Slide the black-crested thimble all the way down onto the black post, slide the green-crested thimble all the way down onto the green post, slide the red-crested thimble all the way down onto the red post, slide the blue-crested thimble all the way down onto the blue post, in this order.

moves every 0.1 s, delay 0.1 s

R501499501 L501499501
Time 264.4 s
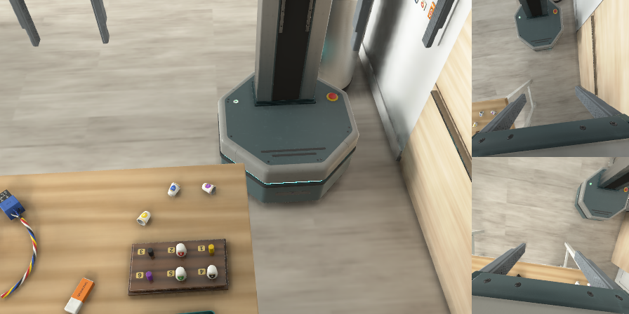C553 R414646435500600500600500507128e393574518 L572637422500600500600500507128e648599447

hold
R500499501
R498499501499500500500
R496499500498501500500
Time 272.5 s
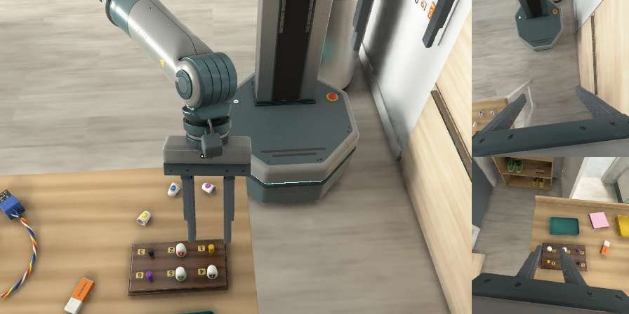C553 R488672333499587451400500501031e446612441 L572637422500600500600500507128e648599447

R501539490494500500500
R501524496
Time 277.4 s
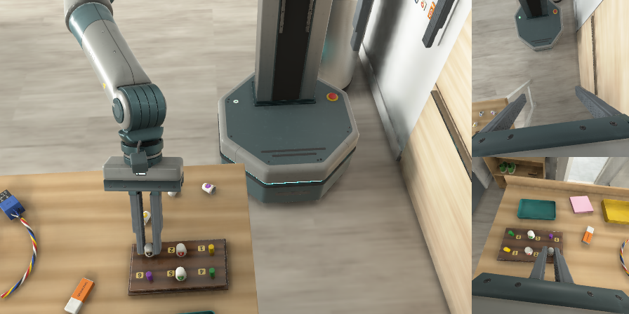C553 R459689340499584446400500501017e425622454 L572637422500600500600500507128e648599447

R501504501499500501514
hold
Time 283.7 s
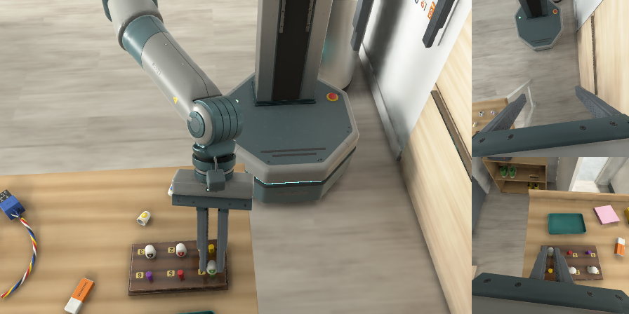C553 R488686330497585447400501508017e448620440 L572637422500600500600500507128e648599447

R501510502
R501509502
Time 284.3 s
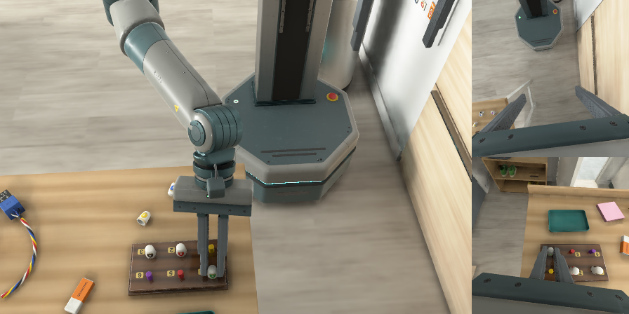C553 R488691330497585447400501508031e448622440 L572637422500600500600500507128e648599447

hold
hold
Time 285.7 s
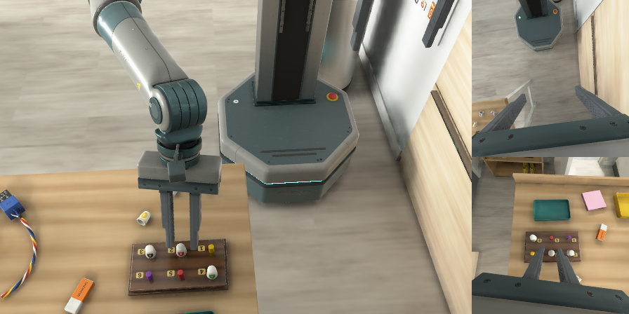C553 R474683341496592462400500509031e440617444 L572637422500600500600500507128e648599447

hold
hold
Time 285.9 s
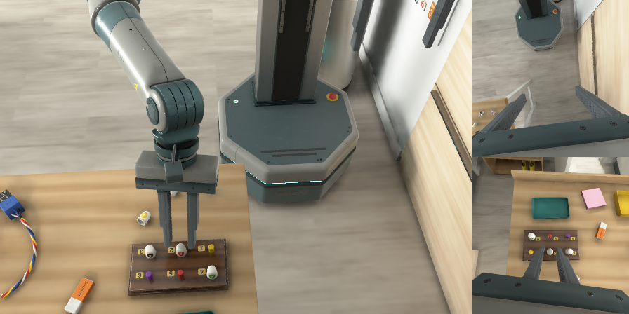C553 R473683341496593462400500509031e439617444 L572637422500600500600500507128e648599447

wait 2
R501504501
R501510501
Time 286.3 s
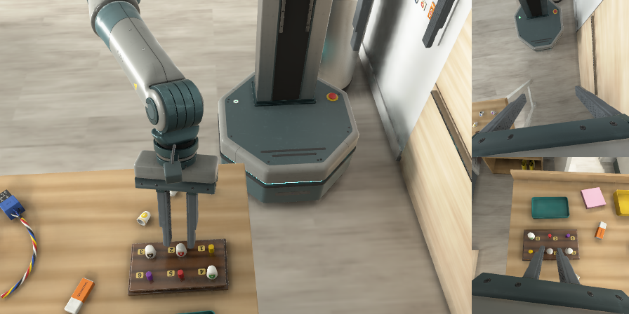C553 R473683341496593463400500509031e439617444 L572637422500600500600500507128e648599447

R501516501
R500519501
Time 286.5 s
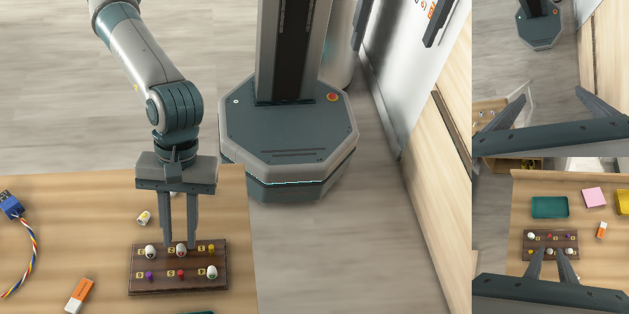C553 R473685341496593463400500509031e440618444 L572637422500600500600500507128e648599447

R500517501
R500513501500500500500e505506498
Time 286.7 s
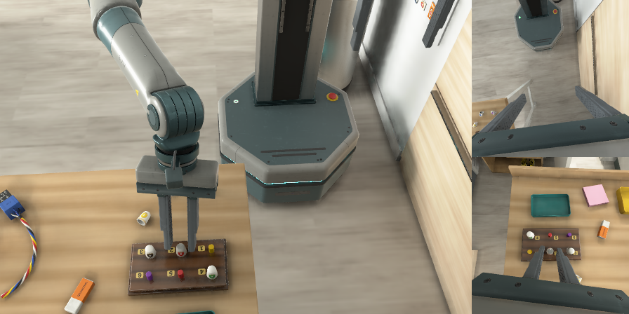C553 R473688341496593463400500509031e440620444 L572637422500600500600500507128e648599447

R501508501
hold
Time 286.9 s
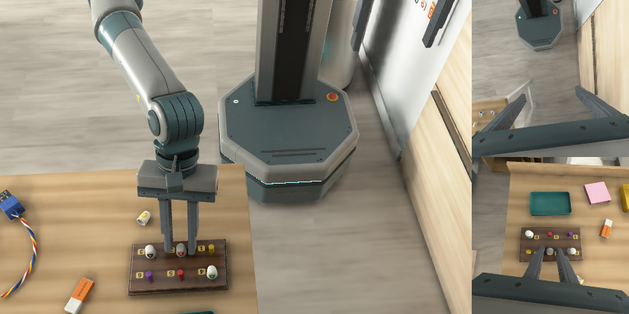C553 R473690341496593463400500509031e440620444 L572637422500600500600500507128e648599447

hold
R501499502500500500469
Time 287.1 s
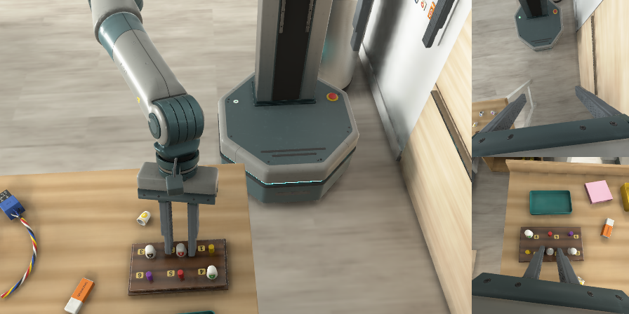C553 R473691341496593463400500509031e440620444 L572637422500600500600500507128e648599447

hold
hold
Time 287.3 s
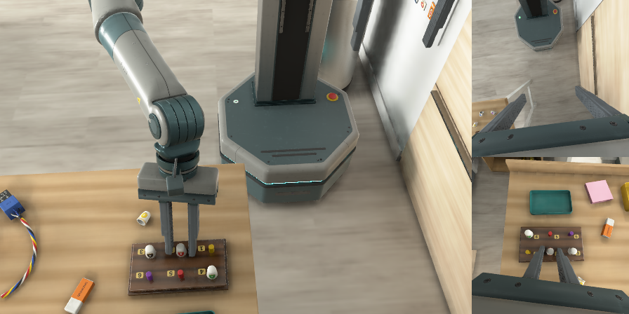C553 R473691341496593463400500509018e440620444 L572637422500600500600500507128e648599447

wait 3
R501491501
R501483501
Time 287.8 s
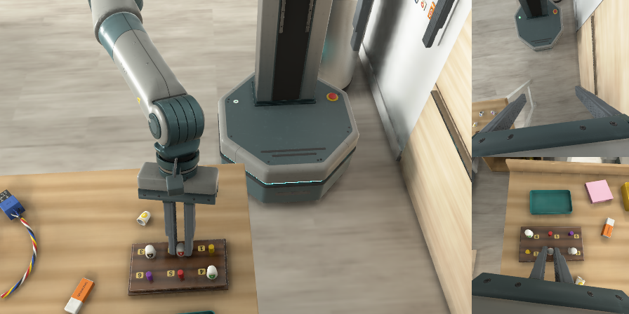C553 R473691341496593463400500509018e440620444 L572637422500600500600500507128e648599447

R501473499
R501469495
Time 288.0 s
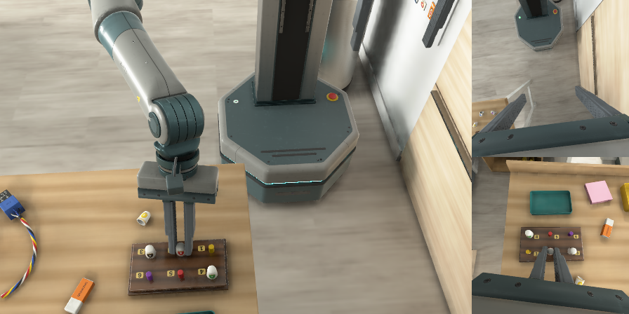C553 R473689341496593463400500509018e440618444 L572637422500600500600500507128e648599447

R502475482
R503485469
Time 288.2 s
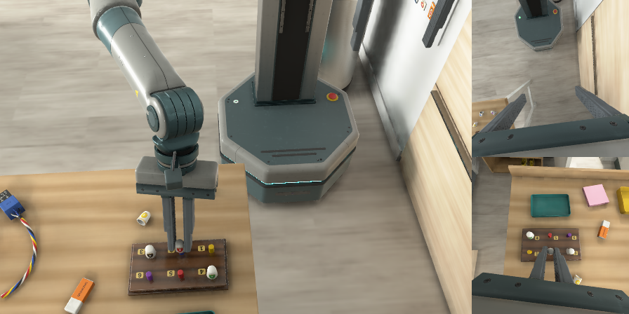C553 R473684340497593463400500509018e441617443 L572637422500600500600500507128e648599447

R503499467
R503507473
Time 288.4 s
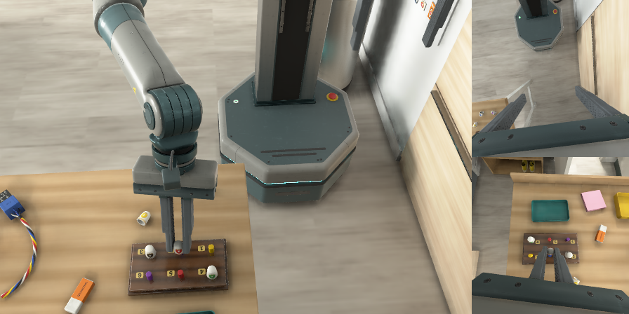C553 R473682335497593463400500509018e449617440 L572637422500600500600500507128e647599447

R501508485
hold
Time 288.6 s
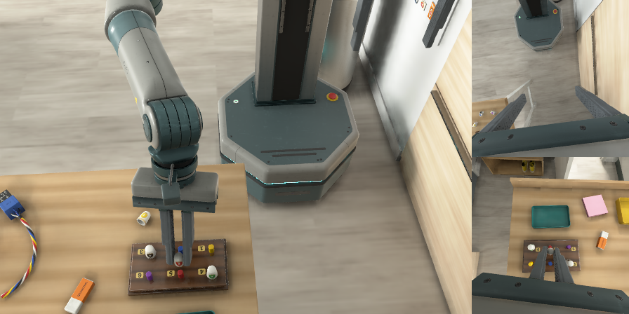C553 R474684331497593464400500509018e453618438 L572637422500600500600500507128e648599447

hold
hold
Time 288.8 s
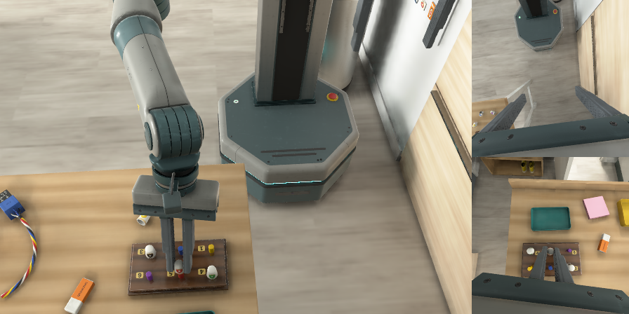C553 R473684330496593463400500509018e454618438 L572637422500600500600500507128e647599447

hold
hold
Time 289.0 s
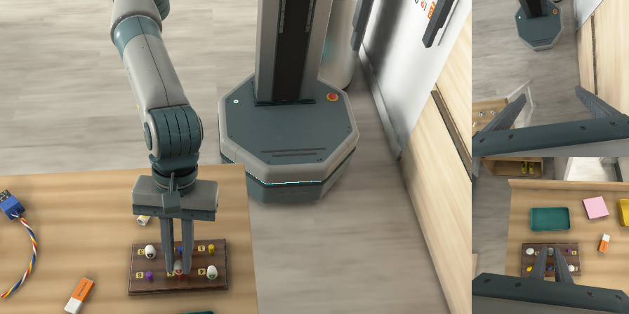C553 R473684330496593463400500509018e454618438 L572637422500600500600500507128e647599447

R502501501
R502504501
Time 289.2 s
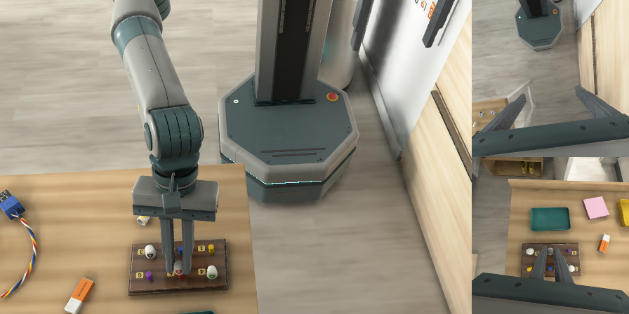C553 R474685330496593463400500509018e454618438 L572637422500600500600500507128e648599447

R501507501
R501508501
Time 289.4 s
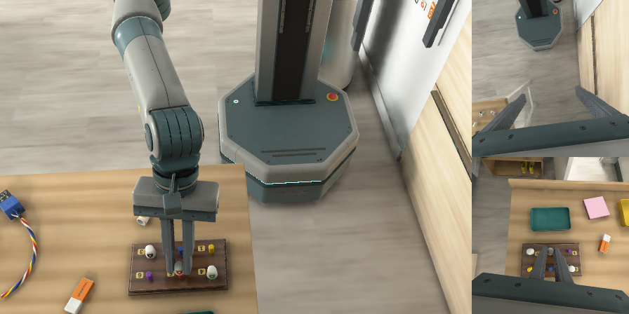C553 R474685329497593463400500509018e455619438 L572637422500600500600500507128e648599447

R500509501
R500510501
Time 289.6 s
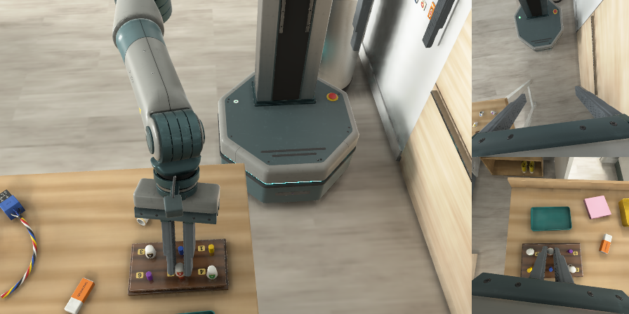C553 R474687329497593463400500509018e455620437 L572637422500600500600500507128e648599447

R500510502
R500509502
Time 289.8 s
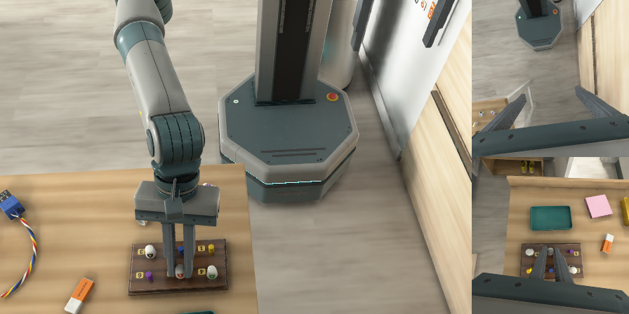C553 R474689329496593463400500509018e455621437 L572637422500600500600500507128e648599447

R501507502
R501504502500500500513
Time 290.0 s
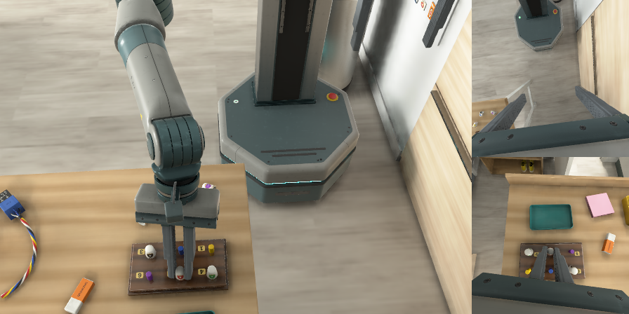C553 R474690329496593463400500509018e455622437 L572637422500600500600500507128e648599447

hold
hold
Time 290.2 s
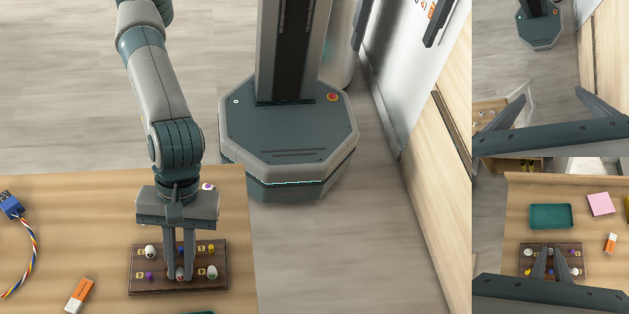C553 R474691329496593463400500509031e455622437 L572637422500600500600500507128e648599447

hold
hold
hold
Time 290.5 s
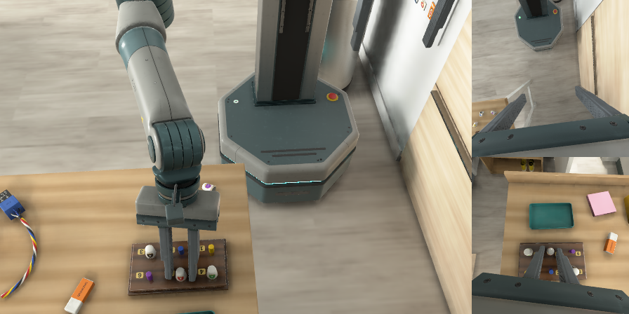C553 R474691329496593463400500509031e455622437 L572637422500600500600500507128e648599447

R501490501
R500483503501501500500
R499480514506503498500e504487499
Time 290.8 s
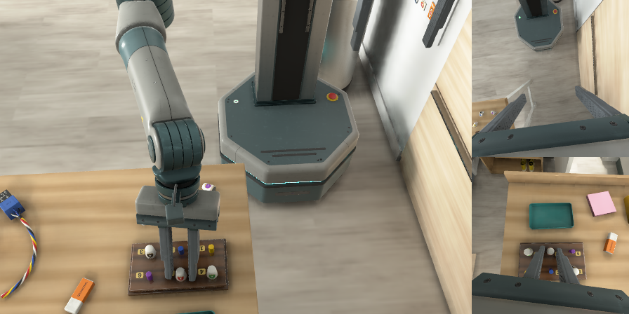C553 R474690329496593463400500509031e455621437 L572637422500600500600500507128e648599447

R496484529512506495500e500486500
R493489547519509492500
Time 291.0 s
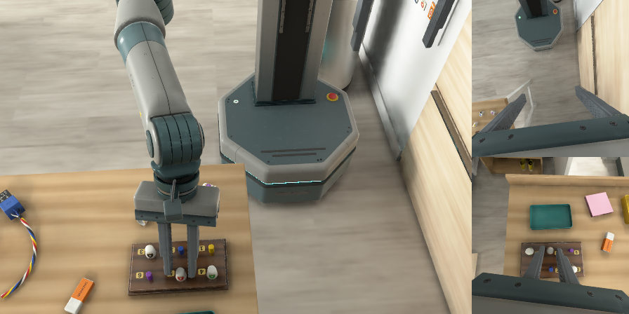C553 R473687332497594467401501512031e455619437 L572637422500600500600500507128e647599447

R490492559525512490500
R490495568529513489500
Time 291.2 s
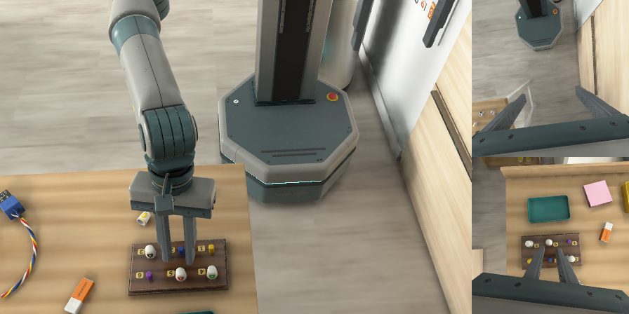C553 R472686340500597478402504517031e452617438 L572637422500600500600500507128e648599447

R490497572531514490500
R490498573532514491500
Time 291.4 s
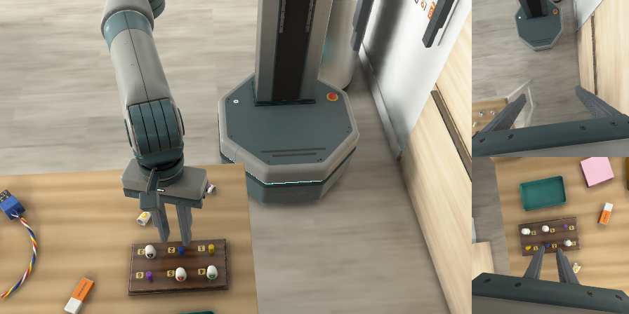C553 R470686350505600493403506525031e451617439 L572637422500600500600500507128e648599447

R490499571531514492500
R491500564529512494500
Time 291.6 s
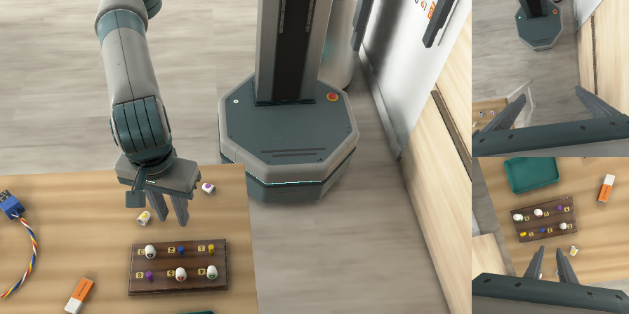C553 R468686360509599508406506533031e449617440 L572637422500600500600500507128e648599447

R492501555525511495500
R495503542519508497500
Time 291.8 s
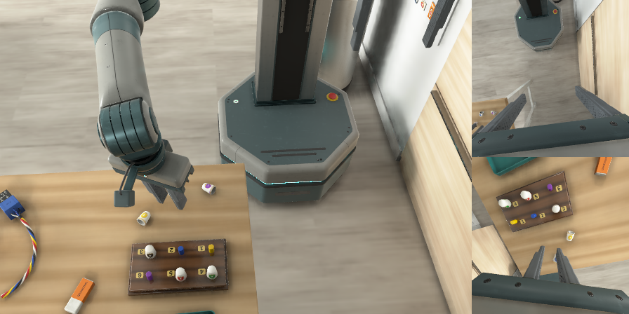C553 R467686369513597521408503539031e448619440 L572637422500600500600500507128e648599447

R497504531514506498500
R498504519
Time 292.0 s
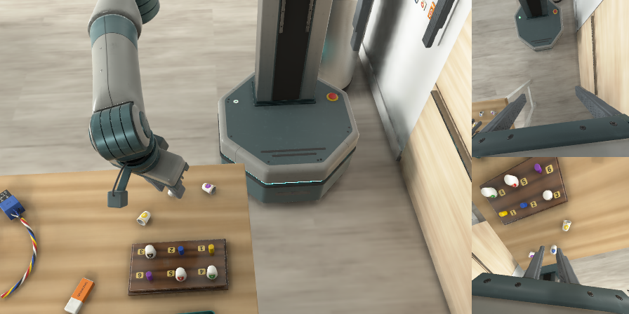C553 R466687374515595529410501543031e448620440 L572637422500600500600500507128e648599447

R500501511
hold
